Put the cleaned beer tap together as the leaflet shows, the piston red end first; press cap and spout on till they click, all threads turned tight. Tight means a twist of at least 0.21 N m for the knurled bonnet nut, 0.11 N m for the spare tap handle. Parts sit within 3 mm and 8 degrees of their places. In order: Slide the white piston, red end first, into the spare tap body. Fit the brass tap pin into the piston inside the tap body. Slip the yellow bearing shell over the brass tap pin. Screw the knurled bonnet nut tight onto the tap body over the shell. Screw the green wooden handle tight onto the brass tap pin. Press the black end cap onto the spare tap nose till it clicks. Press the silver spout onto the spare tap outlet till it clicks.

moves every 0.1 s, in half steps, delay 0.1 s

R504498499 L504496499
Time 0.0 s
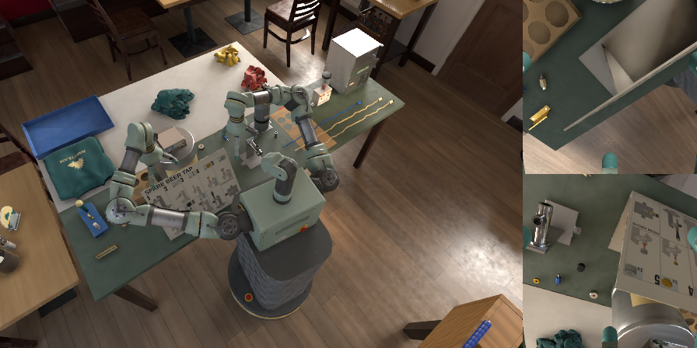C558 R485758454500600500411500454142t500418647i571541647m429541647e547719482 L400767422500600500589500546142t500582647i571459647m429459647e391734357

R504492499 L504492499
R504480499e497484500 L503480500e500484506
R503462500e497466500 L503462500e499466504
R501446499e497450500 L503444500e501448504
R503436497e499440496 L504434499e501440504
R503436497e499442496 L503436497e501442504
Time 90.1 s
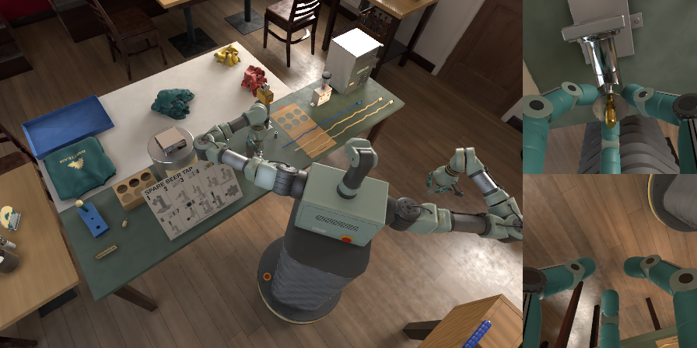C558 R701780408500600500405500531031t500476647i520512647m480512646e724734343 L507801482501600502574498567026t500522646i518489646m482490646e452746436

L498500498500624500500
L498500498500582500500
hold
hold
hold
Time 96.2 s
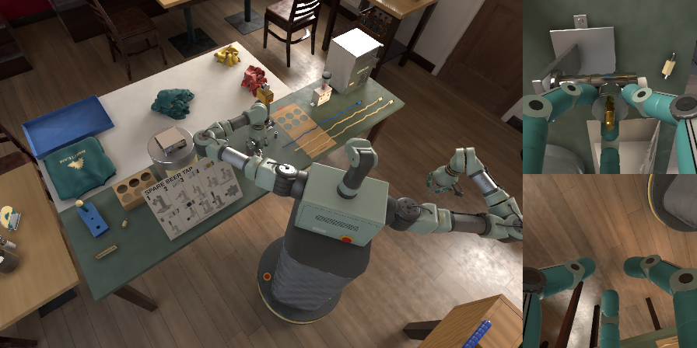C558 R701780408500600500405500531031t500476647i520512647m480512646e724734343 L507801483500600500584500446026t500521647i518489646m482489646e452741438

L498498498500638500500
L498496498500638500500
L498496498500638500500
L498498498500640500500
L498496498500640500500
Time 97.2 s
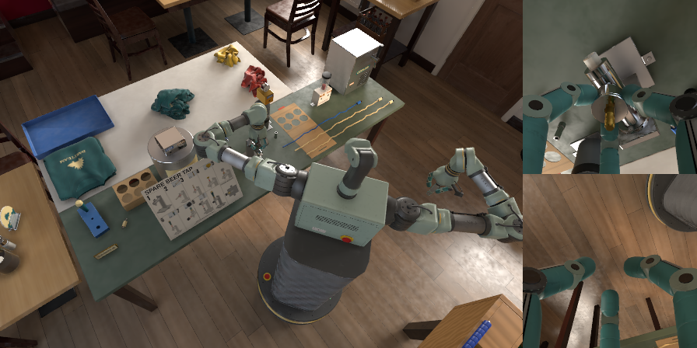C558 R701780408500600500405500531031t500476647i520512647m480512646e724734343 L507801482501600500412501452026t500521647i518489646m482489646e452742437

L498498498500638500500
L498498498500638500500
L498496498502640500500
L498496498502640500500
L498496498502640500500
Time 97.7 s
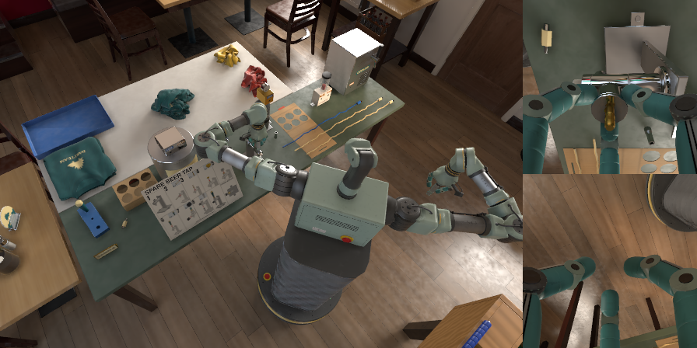C558 R701780408500600500405500531031t500476647i520512647m480512646e724734343 L507801483500600500421500561026t500521647i518489646m482489646e452744437

L498498498500638500500
L498498498500638502500
L498496498500638500500
L498496496500638500500m520510489
L498496498500638500500
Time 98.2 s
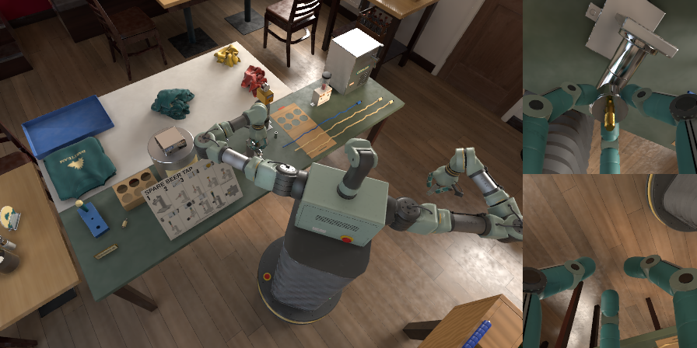C558 R701780408500600500405500531031t500476647i520512647m480512646e724734343 L507801483500600500512500599026t500521647i518489646m481489646e453745438

L498498498502640500500
L498498498502640500500
L498496496500640500500
L498498498500622500500
L498496498500578500500
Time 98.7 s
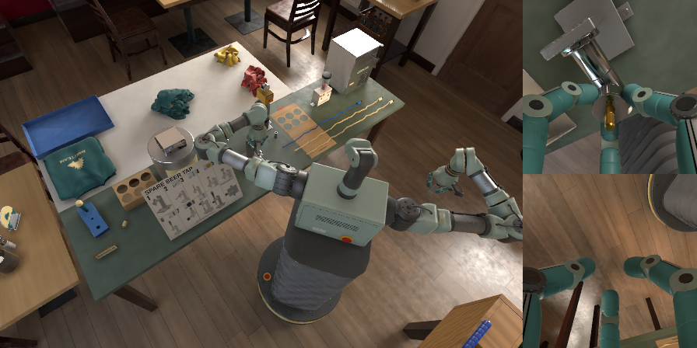C558 R701780408500600500405500531031t500476647i520512647m480512646e724734343 L507801482500600500592500539026t500521647i518490646m482489646e453747437

L498496498500536500500
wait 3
Lt500490496i490508494m512506494
Lt500498499i498501499m502501499
Lt500501500i501499500m499499500
Lt500502500i502499500m498499500
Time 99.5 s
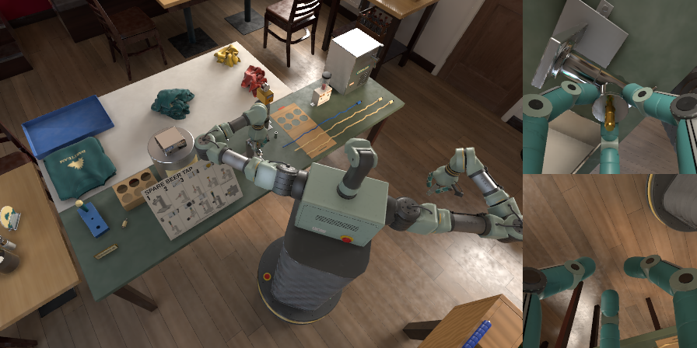C558 R701780408500600500405500531031t500476647i520512647m480512646e724734343 L507801483500600500599500516028t500523647i519489646m481489647e453747437

Lt500503500i503498500m497498500
Lt500504500i504498500m496498500
Lt500504499i503498500
Lt500502499
hold
hold
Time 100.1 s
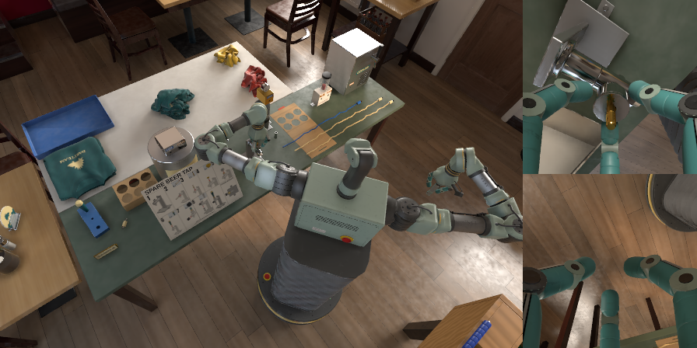C558 R701780408500600500405500531031t500476647i520512647m480512646e724734343 L507801483500600500599500516039t500528646i524487646m476486647e453747437

L500498498500482500500
L500498498500440500500
L500498498500398500500
L500498498500374500500
L500498498500366500500
L500498498500364500500
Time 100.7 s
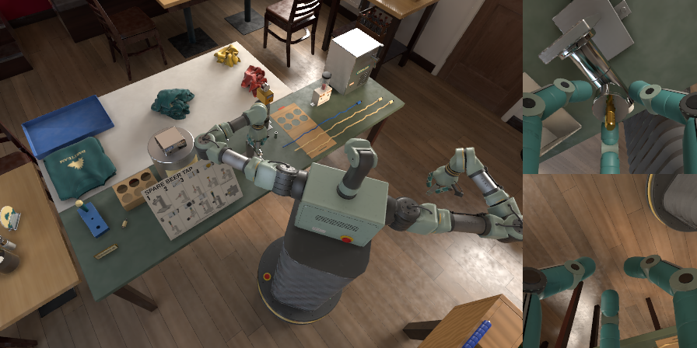C558 R701780408500600500405500531031t500476647i520512647m480512646e724734343 L507801483500600500574500568039t500528646i524487646m476486647e453746438

L500498498500364500500
L500498498500364500500
L500498498500364500500
L500498498500364500500
L500498498500364500500
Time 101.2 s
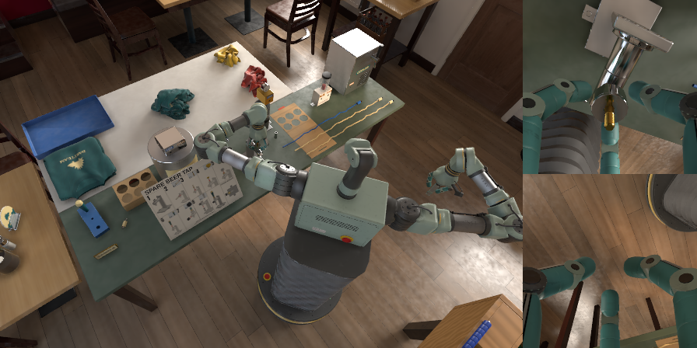C558 R701780408500600500405500531031t500476647i520512647m480512646e724734343 L507801483500600500480500598039t500528646i524487646m476486647e453745438

L500498496500364500500
L498498496500364500500
L498498498500364500500
L498498498500364500500
L500498498500364500500
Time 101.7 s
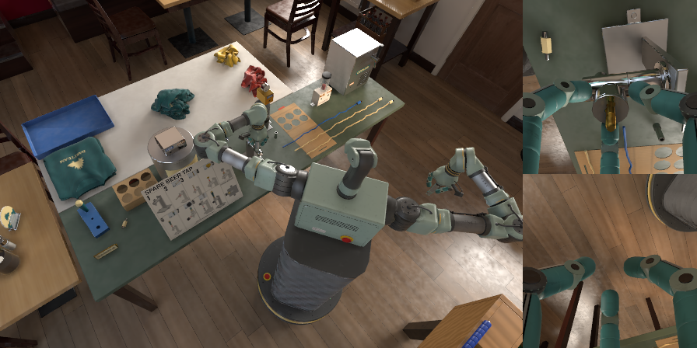C558 R701780408500600500405500531031t500476647i520512647m480512646e724734343 L507801482500600500406500534039t500528646i524487646m476486647e452744437

L500496498500364500500
L500498498500364500500
L500496498500362500500
L500498498500362500500
L500498498500364500500
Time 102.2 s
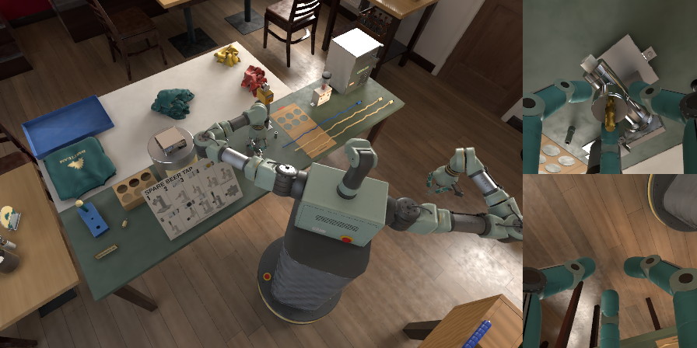C558 R701780408500600500405500531031t500476647i520512647m480512646e724734343 L507801482500600500423500437039t500528646i524487646m476486647e452743438

L498498498500364500500
L498498498500364500500
L498496498500364500500
L500498498500364500500
L500498498500364500500
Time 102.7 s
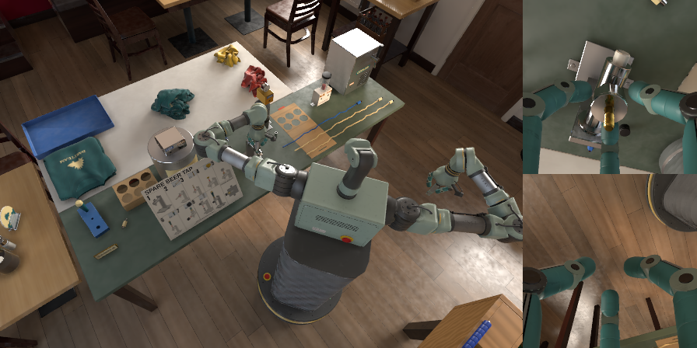C558 R701780408500600500405500531031t500476647i520512647m480512646e724734343 L507801482500600500514500401039t500528646i524487646m476486647e452742438

L500498498500364500500
L500498498500364500500
L500498498500380500500
L500496498502422500500
hold
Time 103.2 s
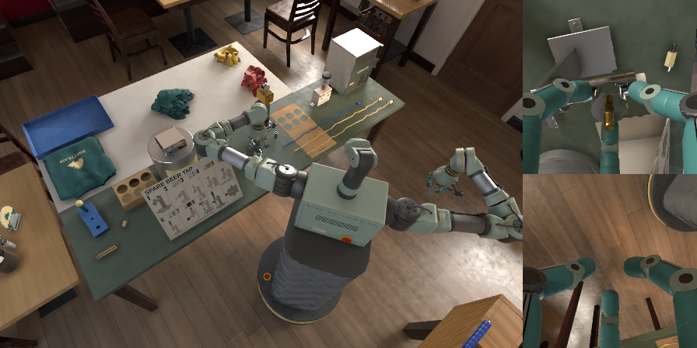C558 R701780408500600500405500531031t500476647i520512647m480512646e724734343 L507801482500600500590500456039t500528646i524487646m476486647e453741438

hold
hold
hold
Lt500496500i496502500m505503500
hold
Lt500496500i496502500
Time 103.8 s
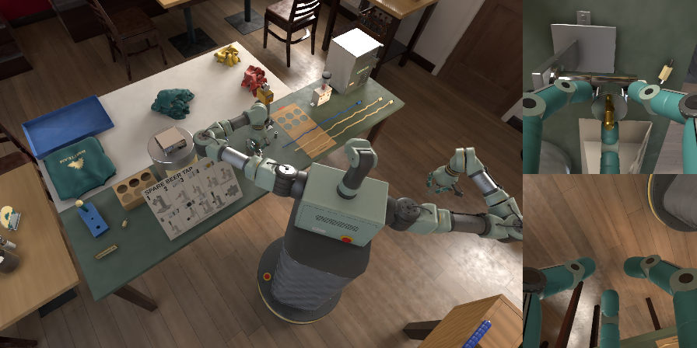C558 R701780408500600500405500531031t500476647i520512647m480512646e724734343 L507801482500600500593500464035t500526646i522487647m478487647e452741438

Lt500496500i496502500m505503500
Lt500496501i499500500m501500500
Lt500498501
Lt500496498i493504497m508504496
Lt500491495i485509493m515509492
Lt500486493i479512489m521513489
Li480511489m519512489
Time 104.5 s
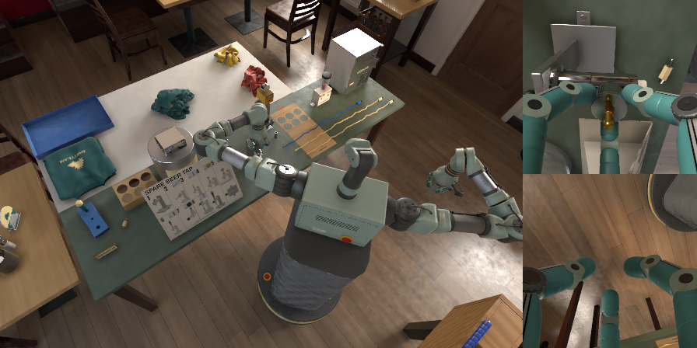C558 R701780408500600500405500531031t500476647i520512647m480512646e724734343 L507801482500600500593500464027t500522646i519489646m482489646e452741438

L500498498500518500500i481510490
L500498498500562500500m519511490
L500498498500606500500m519510490
R500498498 L500498498500634500500
L500498498500642500500
L500498498500644500500
